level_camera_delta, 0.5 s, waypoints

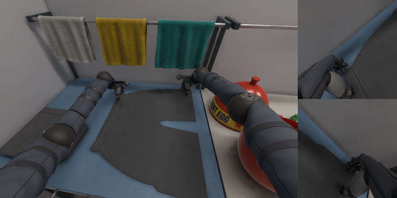R 240 531 665, 0 100 1, -5 -1 100, 50, tips 15 15 124, 21 80 126, 4 79 125, -12 80 122, -27 82 109. L -181 530 620, 0 100 0, -15 0 -99, 50, tips 15 -14 125, 21 -79 125, 4 -80 125, -12 -80 122, -27 -82 109. Base. Head 0 42. Camera 1327, 0 67 74, 100 0 0

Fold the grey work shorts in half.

R500503500500500500473t501524495i500487498m500493498r500494500l500493500 L499503498501501500469t502472493i500514498m500508498r500506500l500507500
